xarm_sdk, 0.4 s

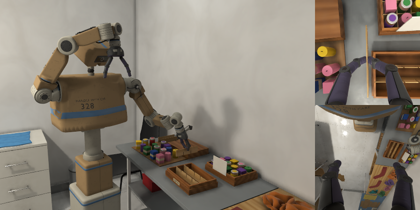R 239 57 649, 14 0 -99, 0 100 0, 126, tips 0 -74 146, 0 74 147. L 303 528 146, 5 40 -91, 99 -14 -1, 0, tips 0 6 145, 0 -7 146. Base. Camera 1473 -618 781, -78 59 -21, 61 80 1
right.set_servo_cartesian([238.6, 57.4, 649.0, 179.9, 8.0, -180.0])
right.set_gripper_position(850)
right.move_thumb(0.0, -74.4, 146.1)
right.move_index(0.0, 73.6, 146.7)
left.set_servo_cartesian([303.2, 527.9, 145.6, -179.5, -23.9, 81.8])
left.set_gripper_position(0)
left.move_thumb(0.0, 5.8, 144.6)
left.move_index(0.0, -6.7, 145.8)
base.move(0.0, 0.0, 0.0)

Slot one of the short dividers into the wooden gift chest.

right.set_servo_cartesian([238.6, 57.5, 648.8, 179.9, 7.9, -180.0])
left.set_servo_cartesian([399.0, 476.0, 146.4, -179.6, -23.7, 80.8])
left.move_thumb(0.0, -21.1, 126.4)
left.move_index(0.0, 34.0, 114.1)
base.move(-0.1, 0.1, 0.0)
